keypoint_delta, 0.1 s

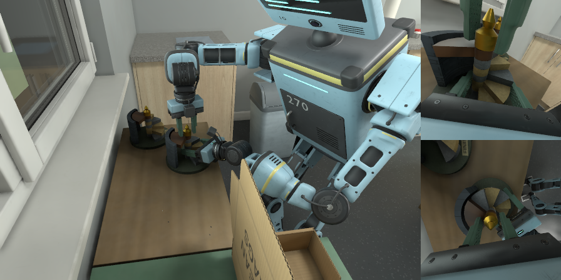R -81 511 810, 1 100 0, 90 -1 43, 38. L -71 593 831, -79 27 55, 58 0 82, 72. Base. Camera 639, 0 56 83, 100 0 0

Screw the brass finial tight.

R499500500511500487492500515 L500500500494500492505500508 B500500500
